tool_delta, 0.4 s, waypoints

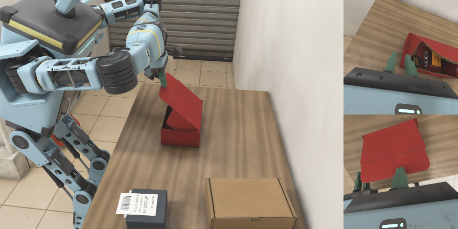R -27 568 1015, 18 98 -2, -15 0 -99, 0. L -6 654 1184, 75 66 -8, -8 -3 -100, 24. Base. Camera 799, 0 58 82, 100 -1 0

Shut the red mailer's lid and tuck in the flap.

R494500509500500500500 L527450526501467502536 B500500500
